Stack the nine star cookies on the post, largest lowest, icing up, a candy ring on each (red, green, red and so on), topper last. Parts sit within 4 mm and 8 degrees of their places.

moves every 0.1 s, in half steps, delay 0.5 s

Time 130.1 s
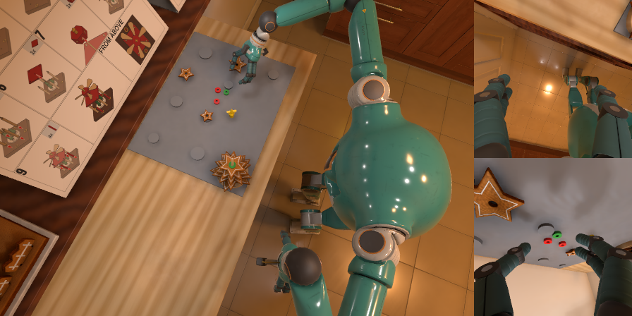C572 R508747426455583466550492414069t500456644i512543645m488543645e605675447 L537707242499600500510500599126t500575645i512426647m488426647e561683181

R502512518
R501504506
hold
hold
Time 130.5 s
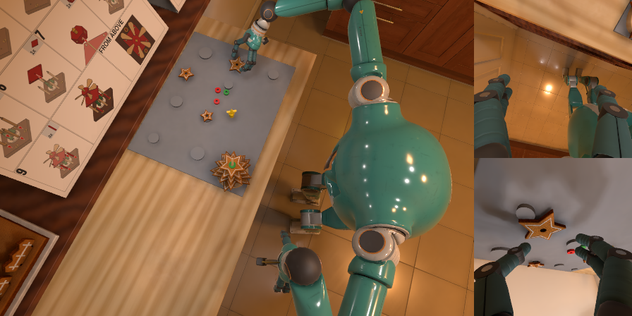C572 R509753443453583469548494412069t500456644i512543645m488543645e604676447 L537707242499600500510500599126t500575645i512426647m488426647e561683181

R496518498502500499500t500505494i500492489m500492489
R492534495502500496500t500510488i500488485m500488485
R491536494t500511486i500489487m500489487
R491526494t500509490i500490494m500490493
R495514496i500490498m500490498
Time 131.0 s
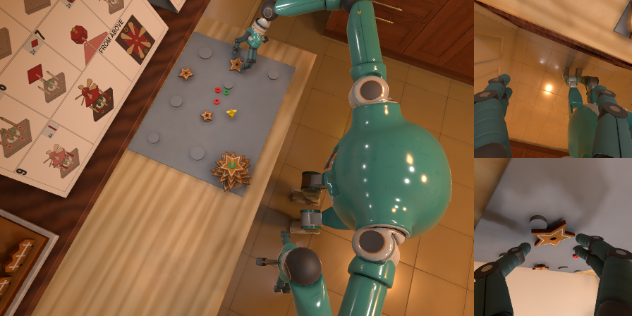C572 R509754445453583469547494412069t500456644i512543645m488543645e604677447 L537707242499600500510500599126t500575645i512426647m488426647e561683181

Rt500503499i500488500m500488500
R500502500t500499505i500500499m500501499
Rt500497508i500499498m500502499
Rt500501506i500499497m500502498
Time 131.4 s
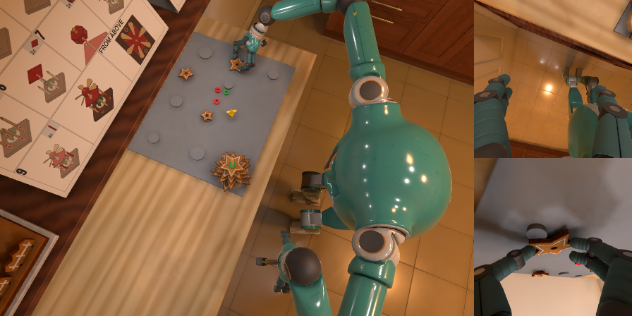C572 R507761444454584470547494412044t500468631i512529631m488529631e600679447 L537707242499600500510500599126t500575645i512426647m488426647e561683181

Ri500498499m500500499
R499502498t500503499i500494499m500496499
R499496494t500504495i500494500m500496500
R498488485
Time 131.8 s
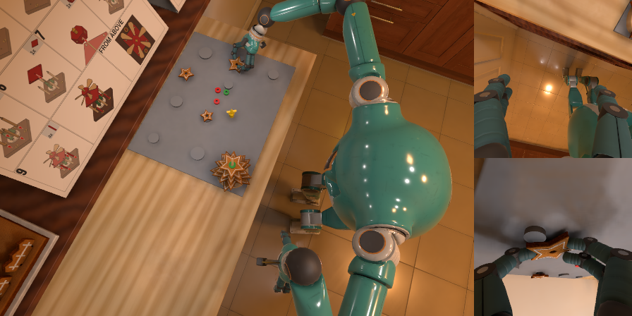C572 R507761444454584470547494412041t500467634i512527631m488524630e599679447 L537707242499600500510500599126t500575645i512426647m488426647e561683181

R497476472498500501500t500504495m500497500
R496470455t500504496i500494499
R495466435498498501500
R496464420498496501500
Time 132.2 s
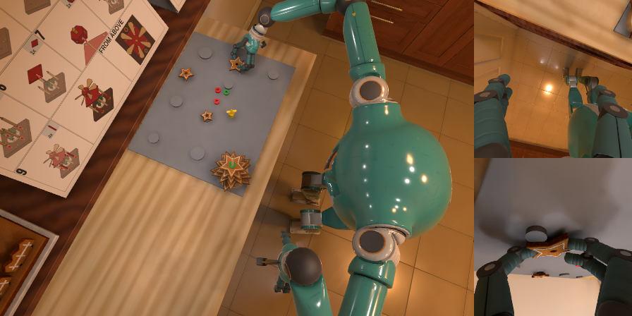C572 R507761443454584470547495412038t500468635i512526630m488522629e600679447 L537707242499600500510500599126t500575645i512426647m488426647e561683181

R494460410497494502500
R493458401496494500500
R494458398496496500500
R495458400497496502500
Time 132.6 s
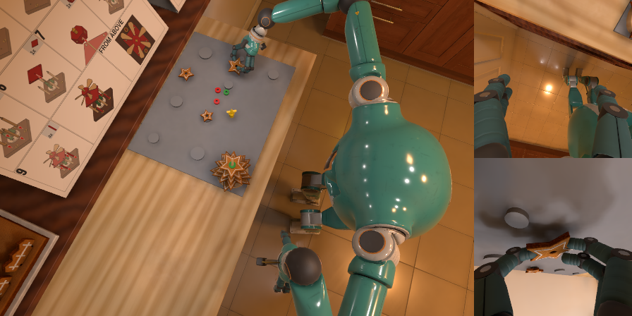C572 R507755434454583469548494412036t500469631i512526632m488519629e602677447 L537707242499600500510500599126t500575645i512426647m488426647e561683181

R495458400497494502500
R493456401
R493456401496496500500
R496454402496494500500e460490489
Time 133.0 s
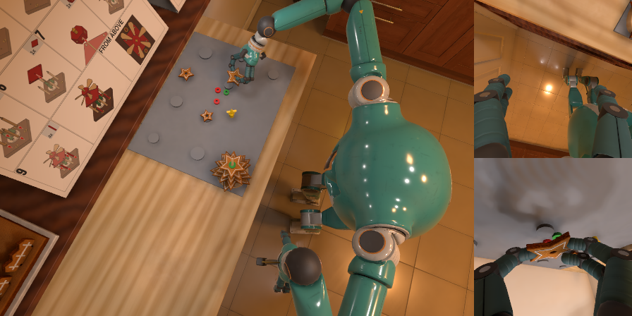C572 R505746414454582466551493414036t500469631i512526632m488519629e602676446 L537707242499600500510500599126t500575645i512426647m488426647e561683181

R496454402497494502500e457486487
R496452402497496502500
R496452402496496500500
R495452404496496500500
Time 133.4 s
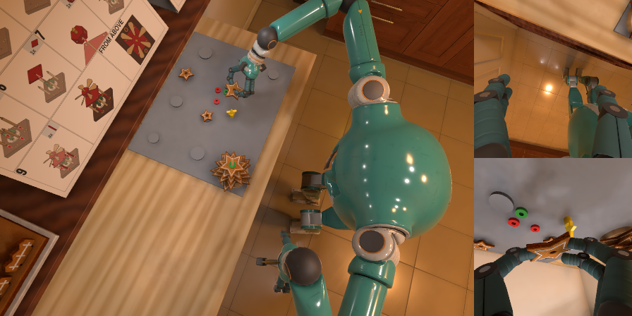C572 R504737392454581463554492416036t500469631i512526632m488519629e597675445 L537707242499600500510500599126t500575645i512426647m488426647e561683181

R497452403497494502500
R497452403e438476465
R497450401498496501500e438472461
R497452401497496502500e438472453
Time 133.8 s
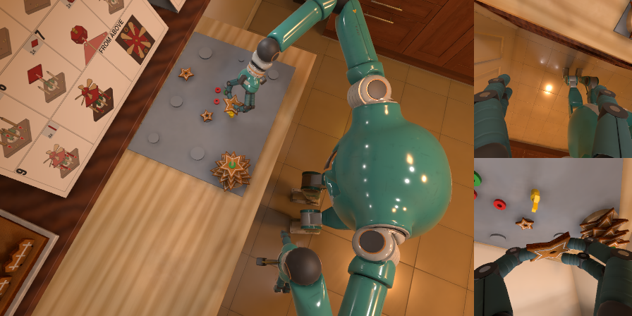C572 R503727371455580459557490418036t500469631i512526632m488519629e586672442 L537707242499600500510500599126t500575645i512426647m488426647e561683181

R498458402497494502500
R499464407497494502500
R500480416496496500500
R500496427497496502500
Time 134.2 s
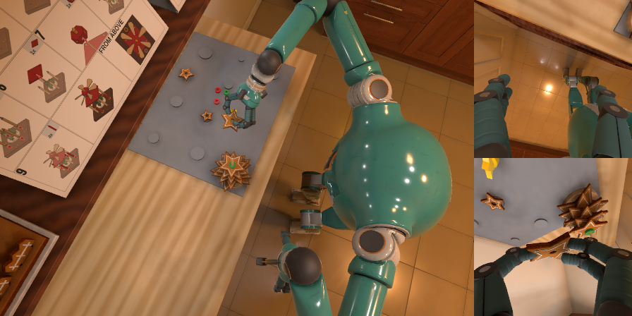C572 R502716350456579457559490420036t500469631i512526632m488519629e573668435 L537707242499600500510500599126t500575645i512426647m488426647e561683181

R501508445
R501514464498498501500e478494471
R501512483
R501504494
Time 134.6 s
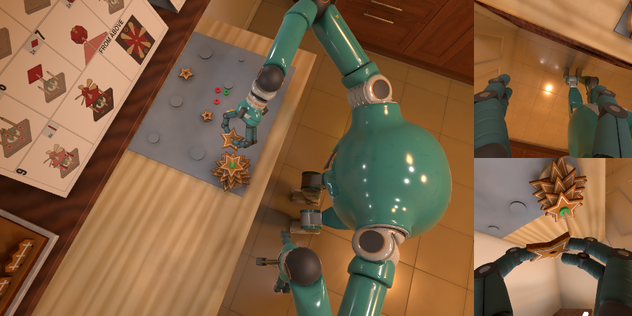C572 R502709330457577454562488423036t500469631i512526632m488519629e561664424 L537707242499600500510500599126t500575645i512426647m488426647e561683181

hold
hold
R500510500493494493500
R500520500487488487500
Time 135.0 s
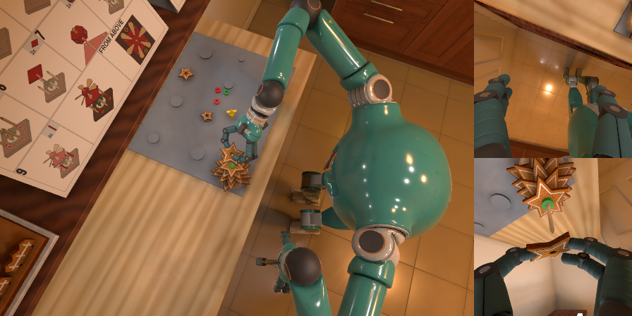C572 R502711321457576452563488424036t500469631i512526632m488519629e555663418 L537707242499600500510500599126t500575645i512426647m488426647e561683181

R499524503488490488500
R501522502493494493500
R502522499
R499522498
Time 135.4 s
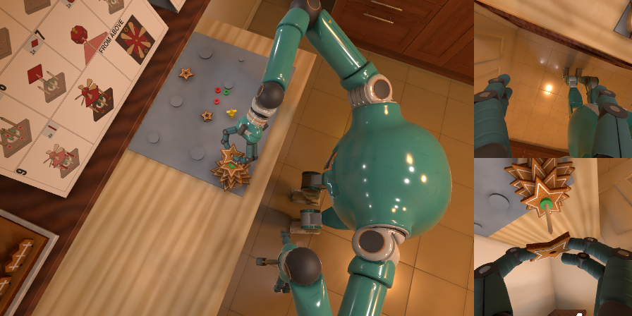C572 R502712321459576450564485425036t500469631i512526632m488519629e555664419 L537707242499600500510500599126t500575645i512426647m488426647e561683181

R500530500
R500540500
R500554500i500493498m500499500
R500560500
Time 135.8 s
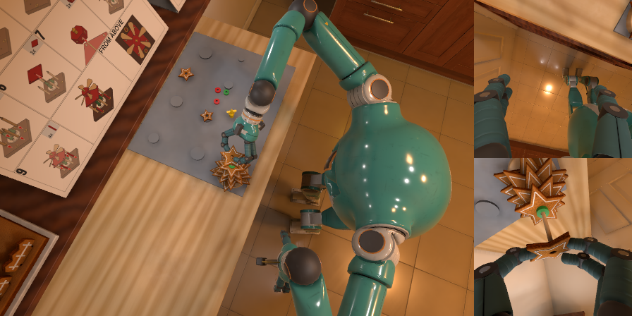C572 R502717321467575443567477430036t500469631i512526632m488519629e555669421 L537707242499600500510500599126t500575645i512426647m488426647e561683181

R500552500e492518498
R500536500e494510499
R500518500
hold
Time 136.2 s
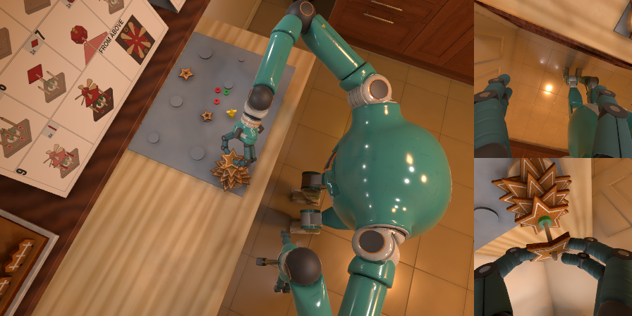C572 R502725321467575443567477430036t500469631i512526632m488519629e553672421 L537707242499600500510500599126t500575645i512426647m488426647e561683181

hold
hold
R500502500t500502499i500496499
Rt500501500i500499500
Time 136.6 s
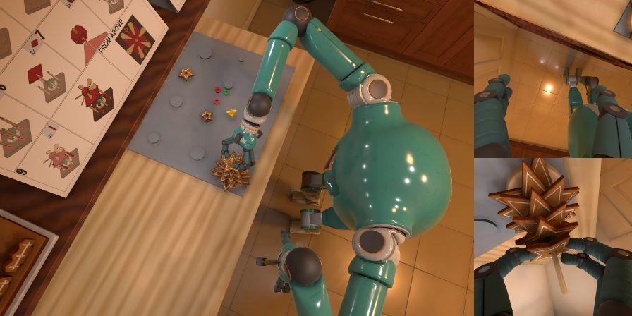C572 R502734321467575443567477430036t500469631i512526632m488518629e552675421 L537707242499600500510500599126t500575645i512426647m488426647e562683180

R500500500t500499502i500502500m500502500
R500494500t500498504i500503500m500503500
R500484500t500496506i500504499m500505500
R501476502t500494509i500510505m500512502
R506468506t500493508m500515507
R511466510t500496503i500506504m500513507
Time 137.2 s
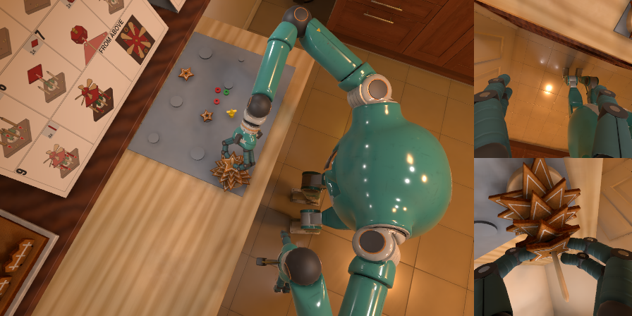C572 R502734321467575443567477430037t500468631i512526632m488518629e552676421 L537707242499600500510500599126t500575645i512426647m488426647e562683180

R510476508t500501496
Rt500503494
hold
Rt500500498
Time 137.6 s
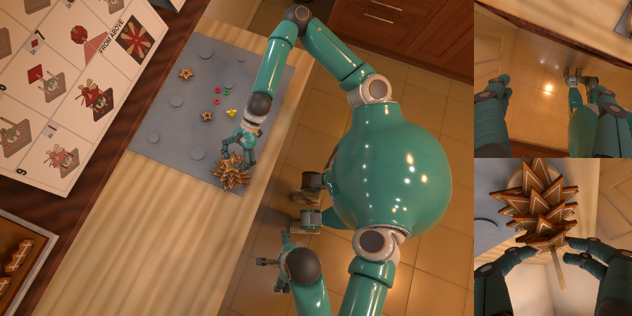C572 R503730321467575444567477429049t500463639i512533634m488526630e553674422 L537707242499600500510500599126t500575645i512426647m488426647e562683180

R500500500
hold
R503498508t500504494i500495494m500496494
R510492520500498500500t500505494
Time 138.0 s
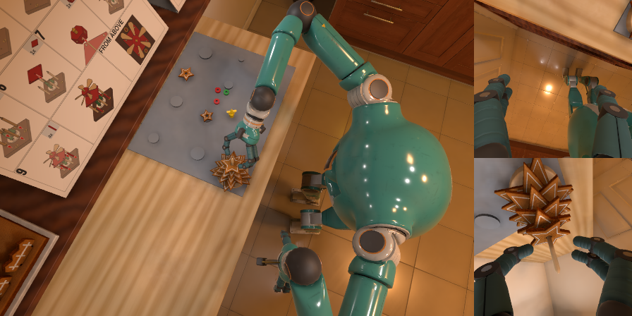C572 R504726322467575444567477430056t500463637i512537636m488536636e555672423 L537707242499600500510500599126t500575645i512426647m488426647e562683180

R514490541502496499500i500495495m500496495
R512492561503492501500i500497498m500497498
R498502577504492500500m500498500e550506542
R477514589504490500500t500501500e546508537
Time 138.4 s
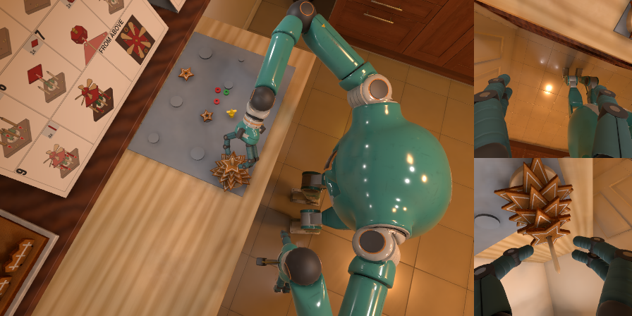C572 R504726323467575444567477430055t500463635i512536635m488535635e555672423 L537707242499600500510500599126t500575645i512426647m488426647e562683180

R459524593504490500500t500498503
R449530593504490500500t500501501i500497499m500497499
R444534591504490500500t500499500i500499500m500499500
R442536590503490501500t500503499i500498500m500498500
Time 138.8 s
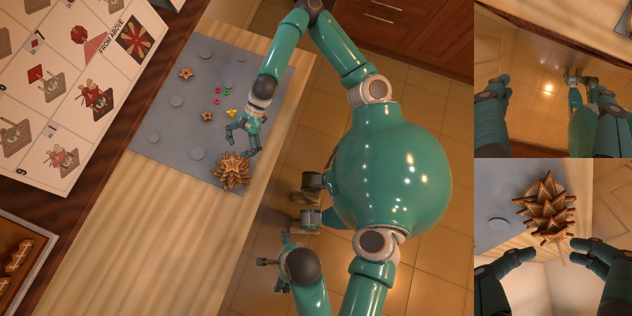C572 R506725335469576443570478432046t500468629i512530630m488530630e564673431 L537707242499600500510500599126t500575645i512426647m488426647e562683181

R445536590503490501500t500502499i500501501m500501501
R446538592506490501500t500501499i500499500m500499500
R452540593506492501500t500504498i500498499m500498499e485520495
R456542596504492500500t500500499i500501500m500501500
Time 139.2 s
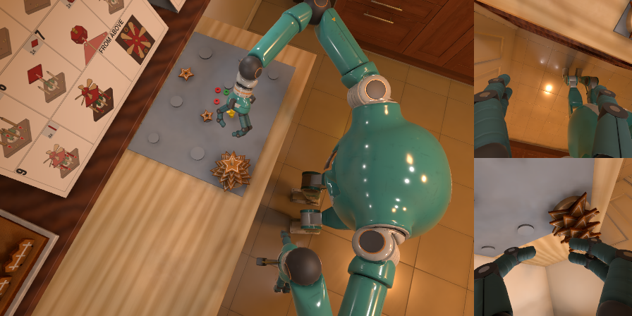C572 R496731355474578443575479437044t500467631i512529630m488528630e569678436 L537707242499600500510500599126t500575645i512426647m488426647e561683181

R465544592504490500500
R479552588506490501500t500499501
R496552570506492501500
R513552548506492501500
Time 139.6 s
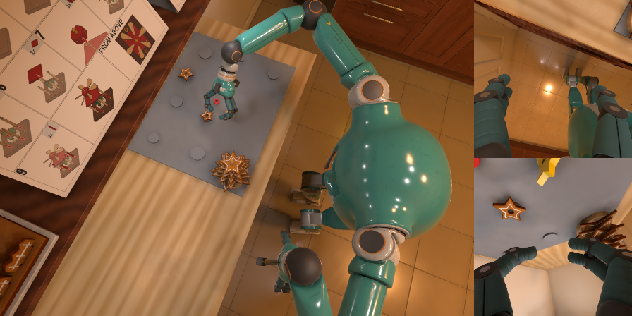C572 R485739375478579443579481442041t500469629i512528630m488528630e567684436 L537707242499600500510500599126t500575645i512426647m488426647e561683181

R522548524503492501500
R521542508e509504506
R514526501e508498505
R506510499503500501500e504498502
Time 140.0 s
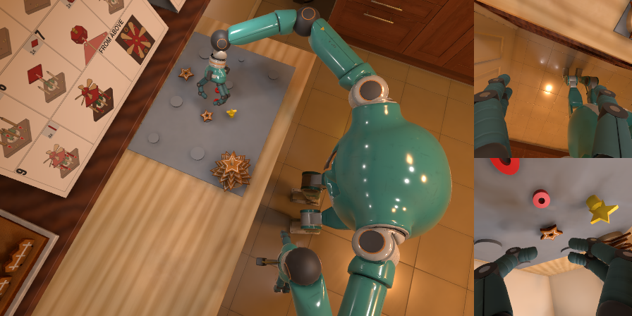C572 R481751394482581444584483448043t500469630i512529630m488529631e565691435 L537707242499600500510500599126t500575645i512426647m488426647e561683181

R502504499
hold
hold
hold
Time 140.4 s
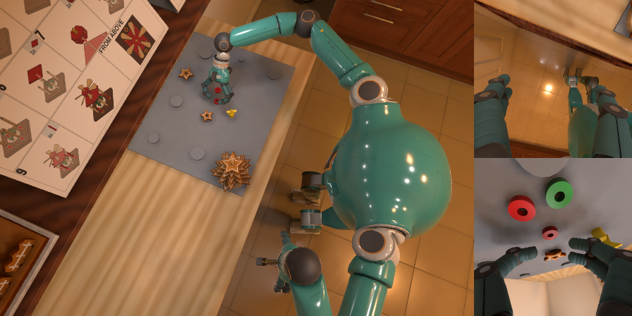C572 R485758396484581444585483450043t500470630i512529630m488529631e567693436 L537707242499600500510500599126t500575645i512426647m488426647e562683181

R501510502t500505500i500496500m500496500
R499520503t500513500i500488500m500488500
R498520501m500488500
R498510501t500509500i500488500m500489500
R500504500t500505500i500495500m500495500
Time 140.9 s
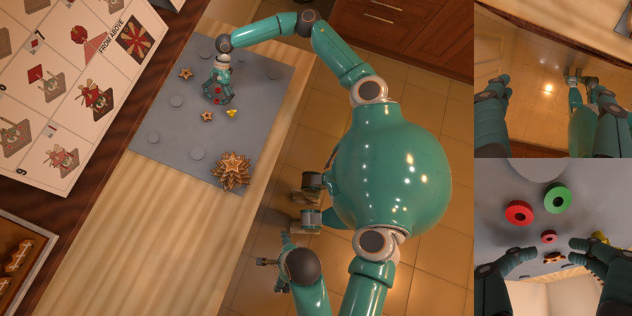C572 R485759396484582445585484450043t500470630i512529630m488529631e567693436 L537707242499600500510500599126t500575645i512426647m488426647e562683181

Rt500496500i500499500m500500499
Rt500495498i500499499m500500499
Rt500497497i500498498m500498498
Rt500503498i500494499m500494499
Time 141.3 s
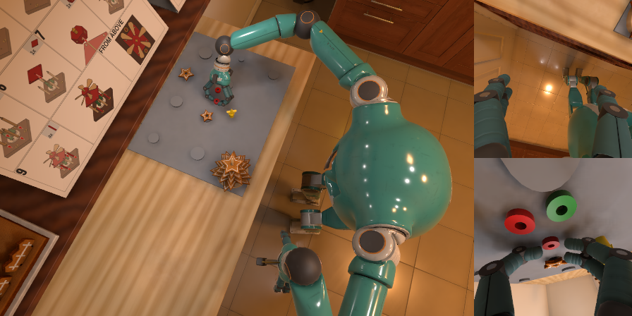C572 R485762396484582445585484450022t500481630i512520631m488519631e566694436 L537707242499600500510500599126t500575645i512426647m488426647e562683181

hold
Ri500496500
Ri500496500
Rt500503499i500496499
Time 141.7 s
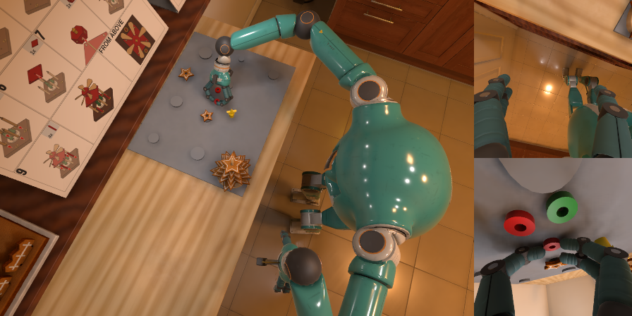C572 R485762396484582445585484450021t500479629i512517630m488517630e566694436 L537707242499600500510500599126t500575645i512426647m488426647e562683181

R500500500
Rt500504499i500494499m500498500
hold
Rm500498500
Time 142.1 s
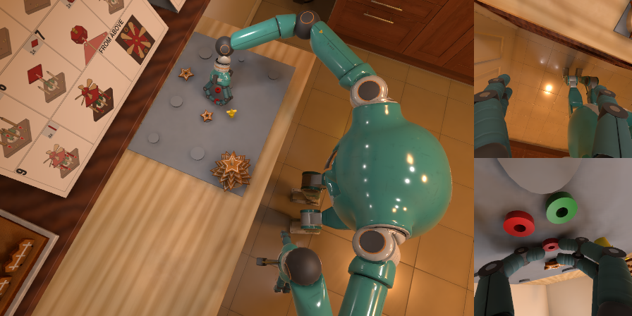C572 R485762396484582445585484450016t500480629i512515630m488511629e566694436 L537707242499600500510500599126t500575645i512426647m488426647e562683181

Rt500505498i500493498m500498500
hold
R497496499t500504498i500494498
R497486499t500503499i500495499m500501501
R497468495t500502499
R498450489500502500500i500496499m500502501
R501436476500506500500
R504428460500510500500t500501499
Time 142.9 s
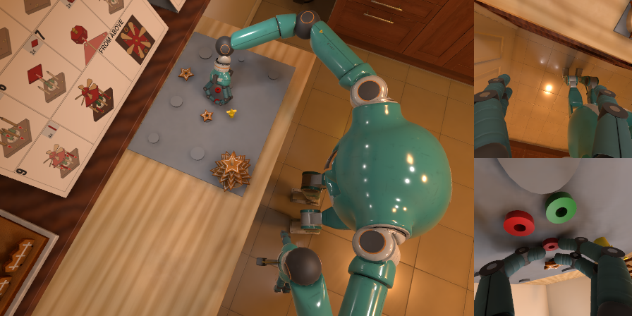C572 R485762396484582445585484450013t500481629i512515631m488508629e566694436 L537707242499600500510500599126t500575645i512426647m488426647e562683181

R508426444500512500500e511460503
R511428427497510499500e506458499
R514434416497510499500i500497499
R518440411500512500500
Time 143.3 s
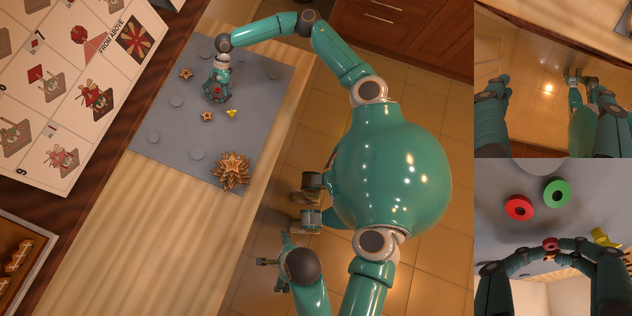C572 R484754395483582445584484449014t500481630i512514631m488509630e567690437 L537707242499600500510500599126t500575645i512426647m488426647e562683181

R521446409500512500500
R525446407499512498500
R527450406499512498500e484470482
R528452405498512501500e481464477
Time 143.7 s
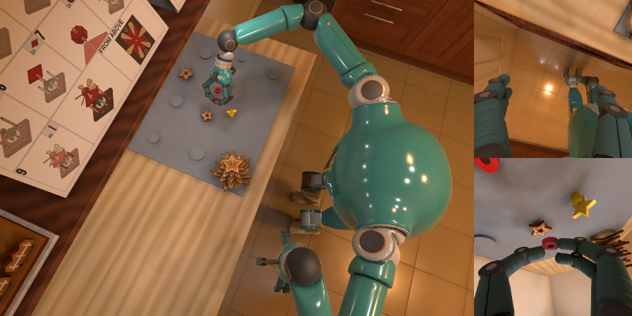C572 R487737379478582447579483442015t500480630i512514631m488510630e569682437 L537707242499600500510500599126t500575645i512426647m488426647e561683181

R529454407498510501500e476468473
R529454407499510498500e471470468
R528458405499512498500e465466458
R525462407500512500500e464464454
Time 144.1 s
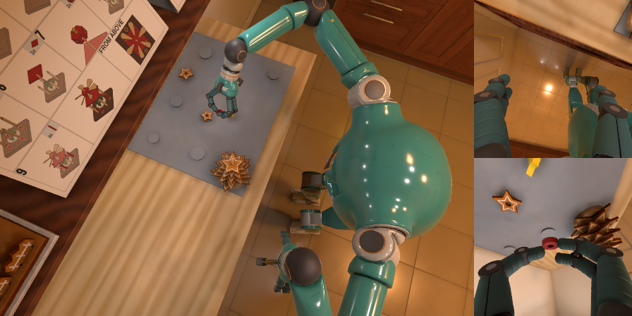C572 R491726362474582449574483435015t500480630i512514631m488510630e567676434 L537707242499600500510500599126t500575645i512426647m488426647e561683181

R522472414498512501500t500501500e465468451
R514482423497512499500e467472450
R504492439499510498500e468484456
R498500454e472492463
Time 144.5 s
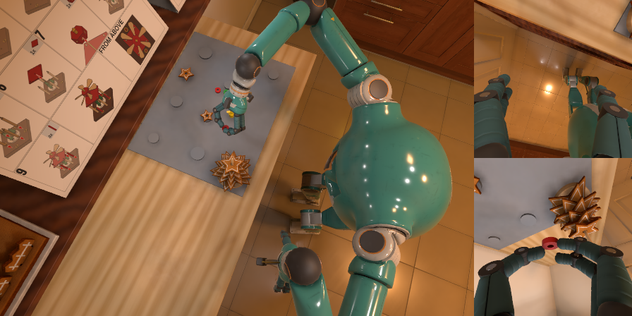C572 R497716341470582451569483430015t500480630i512514631m488510630e561669427 L537707242499600500510500599126t500575645i512426647m488426647e562683181

R496502474
R499502491
hold
hold
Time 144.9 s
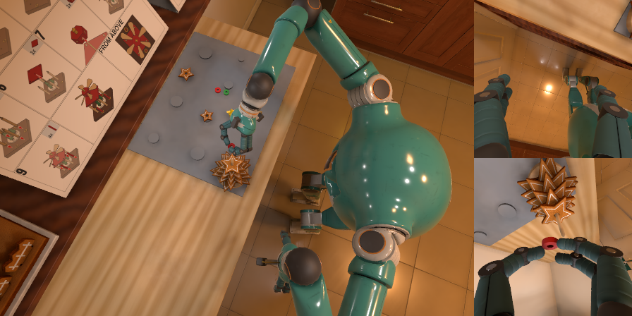C572 R501711324466582454563483424015t500480630i512513631m488510630e554663416 L537707242499600500510500599126t500575645i512426647m488426647e561683181

R503510501
R506522501
R506526501
R500522500
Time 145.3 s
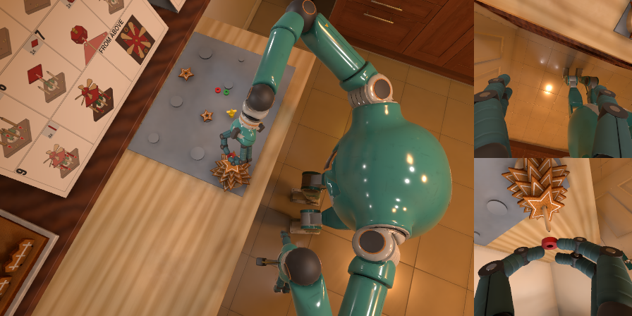C572 R500711319465582454561483423015t500479630i512513631m488510630e552662414 L537707242499600500510500599126t500575645i512426647m488426647e562683181

R500528500
R500536500
R500546500
R498552501e492516498
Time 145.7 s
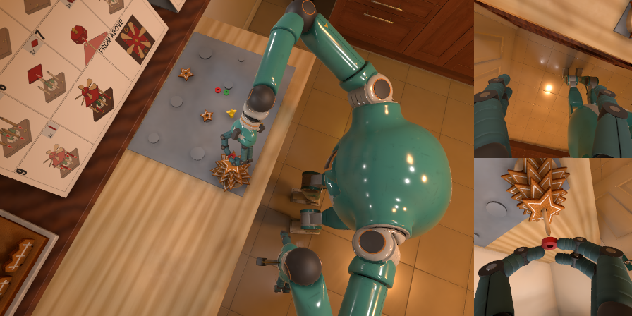C572 R501714319466582454562483423015t500479630i512513631m488510630e551664414 L537707242499600500510500599126t500575645i512426647m488426647e562683181

R498546501
R500532500
R500518500
hold
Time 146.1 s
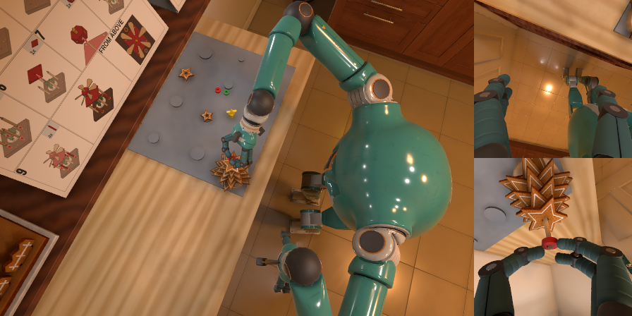C572 R501721319465582454562483423015t500480630i512513631m488510630e550667415 L537707242499600500510500599126t500575645i512426647m488426647e562683181

hold
R500502500i500499499
Rt500501500i500499500
R500498500t500499500i500501500m500501500
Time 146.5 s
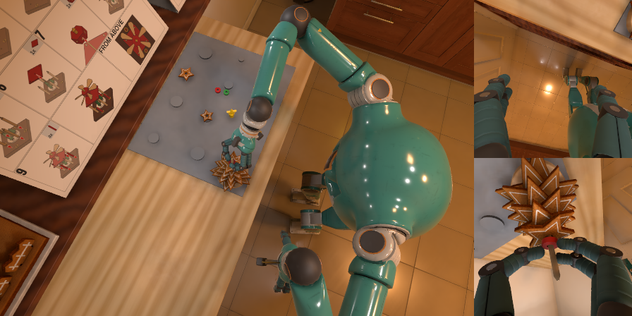C572 R501730319465582454561483423015t500480630i512513631m488510630e549670414 L537707242499600500510500599126t500575645i512426647m488426647e562683180

R501490502t500497500i500502500m500503500
R514484510500502500500t500496500i500504500m500504500
R530482522t500494499i500508499m500510500
R537486541499504503500t500488499i500515499m500518500
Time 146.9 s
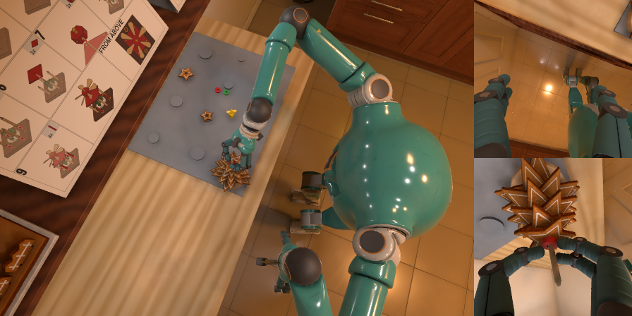C572 R501730319465582454561483423015t500480630i512514631m488510630e549670414 L537707242499600500510500599126t500575645i512426647m488426647e562683180

R534494563499508503500t500486506i500522508m500524509
R519502587499510503500t500487510i500516508m500517508e566502561
R498508603501510502500t500492508i500511507m500511507e572508564
R480510609500510500500i500505503m500506504e571514557
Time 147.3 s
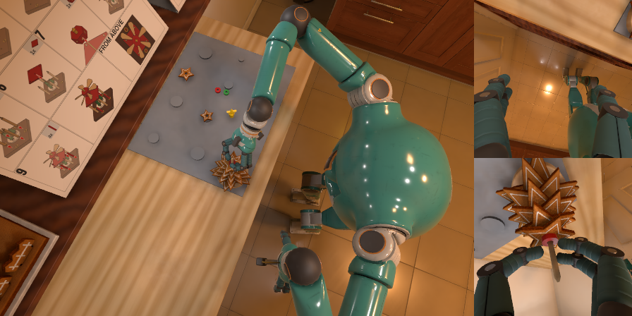C572 R503728321465582455561483423021t500477631i512516632m488513630e551668417 L537707242499600500510500599126t500575645i512426647m488426647e562683180

R468512609498510501500t500499501e566512546
R459514605499510503500
R453514602501512502500
R447514601501512502500
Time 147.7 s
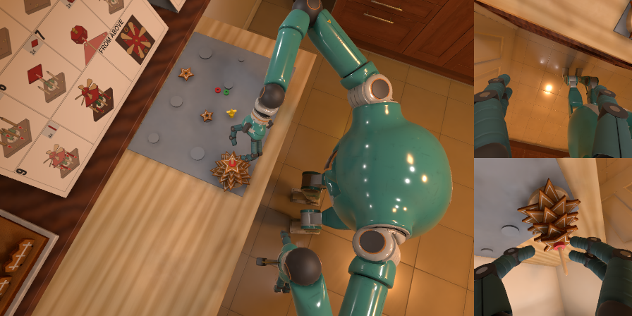C572 R508727336461581456557484419057t500462637i512536638m488535638e565669430 L537707242499600500510500599126t500575645i512426647m488426647e562683180

R446514599499512503500
R443516598499510503500
R441516598501510502500
R438518594501512502500
